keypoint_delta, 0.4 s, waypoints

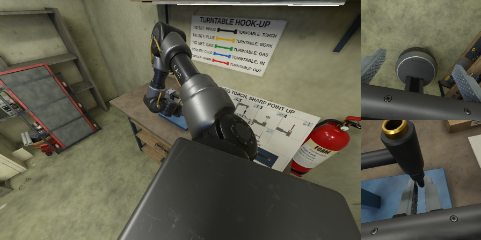R 37 496 621, 46 61 64, 81 0 -58, 13. L -562 340 74, 0 100 0, 41 0 91, 110. Base. Head -66 43. Camera 1444, 0 68 73, 100 0 0

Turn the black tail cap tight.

R512501505502499497495500503 L501500502499501500499500500 B500500501 E501500
